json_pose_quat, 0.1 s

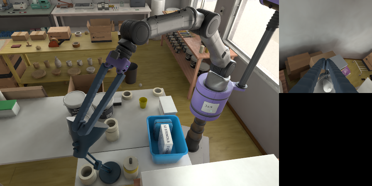R 952 -645 1567, 65 -33 -69, -25 -95 21, 0. Camera 1294 -337 2113, -72 -18 -67, -26 97 2
{"arm": {"position": [0.952, -0.645, 1.567], "rotation": [0.147, 0.915, -0.076, 0.367], "gripper": 0.000}}

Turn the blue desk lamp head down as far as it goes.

{"arm": {"position": [0.952, -0.670, 1.575], "rotation": [0.172, 0.920, -0.077, 0.344]}}
